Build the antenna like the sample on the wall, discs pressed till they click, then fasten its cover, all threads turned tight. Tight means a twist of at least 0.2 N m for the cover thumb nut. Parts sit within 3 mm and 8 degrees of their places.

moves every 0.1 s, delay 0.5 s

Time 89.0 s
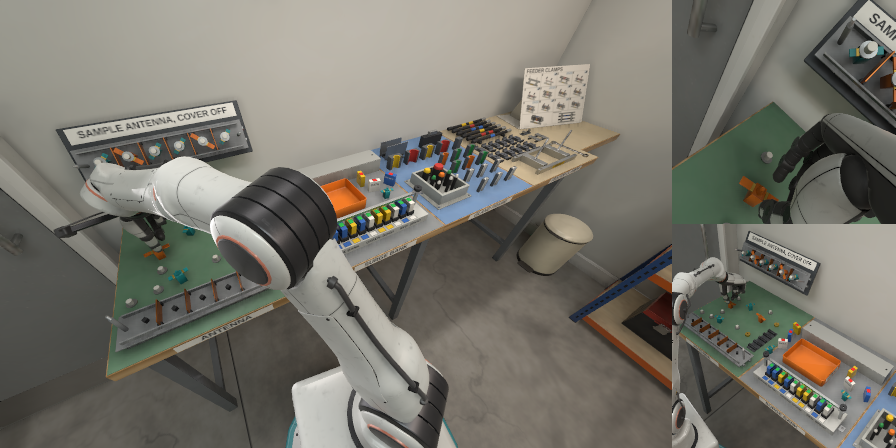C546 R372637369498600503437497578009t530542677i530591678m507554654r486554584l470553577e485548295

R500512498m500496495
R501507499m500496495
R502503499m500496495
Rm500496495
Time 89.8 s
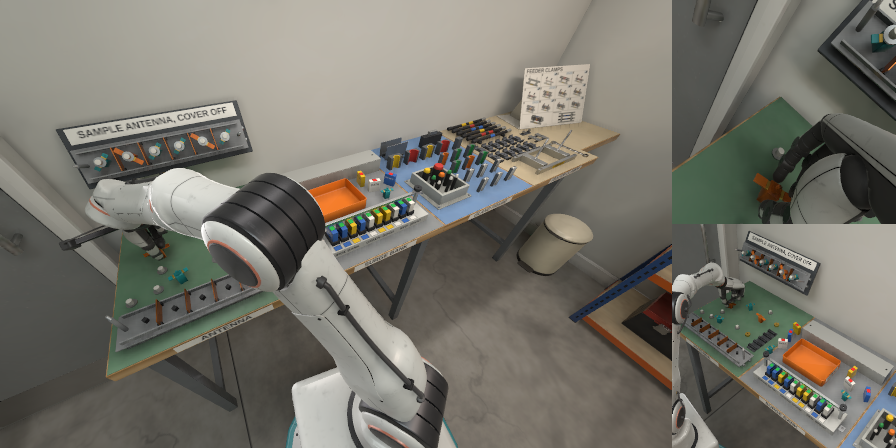C546 R370645368498600502438497579004t530542677i530591678m508542641r486554584l470553577e482551295

Ri500497500
Ri500497500m500500497
Ri500497500m500500497
Ri500497500
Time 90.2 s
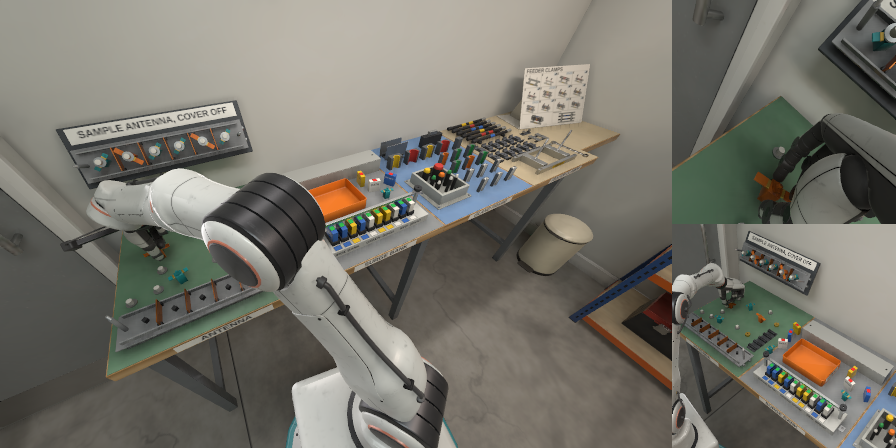C546 R370646368498600503438497579002t530542677i530591678m508538635r486554584l470553577e482550295

Ri500497500m500500497
Rt499502500i499497500
Rt499503499i499497500m500500497
Rt501504499i499497500m500500497
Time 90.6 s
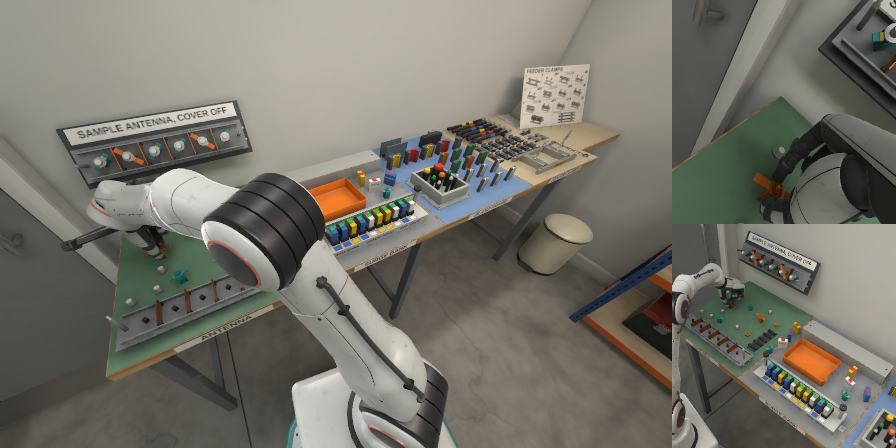C546 R370646368498600503438497578000t530546677i531587678m508537630r486554584l470553577e482550295

Rt502505498
Rm500500497
Ri500497500
R501494500i501497500m500500498
R501483500
